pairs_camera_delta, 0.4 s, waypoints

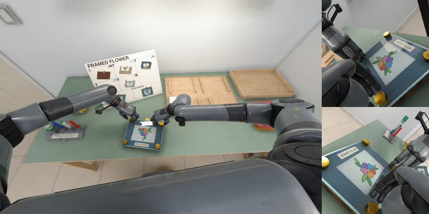R -2 99 725, 0 53 85, -100 -1 1, 31, tips 16 23 123, 26 70 124, 6 70 124, -13 41 62. L -185 70 736, -1 55 84, -97 -20 12, 29, tips 16 -24 123, 26 -70 125, 6 -69 124, -13 -41 62. Base. Head -9 57. Camera 1469, 0 -54 -84

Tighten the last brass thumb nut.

R: position x=+0 y=+0 z=-1 rotation rx=-0.4 ry=-20.4 rz=-31.6 grip=-1 thumb thumb_x=+0 thumb_y=+1 thumb_z=+0 index index_x=+0 index_y=+0 index_z=+0 middle middle_x=+0 middle_y=+0 middle_z=+1 ring ring_x=+0 ring_y=-1 ring_z=+5 | L: position x=-2 y=+1 z=+1 rotation rx=+0.2 ry=-19.5 rz=-30.7 grip=+1 thumb thumb_x=+0 thumb_y=+1 thumb_z=+0 index index_x=+0 index_y=+0 index_z=+0 middle middle_x=+0 middle_y=-1 middle_z=+0 ring ring_x=+0 ring_y=+1 ring_z=+5 | base forward=+0 left=+0 turn_left=-0.1
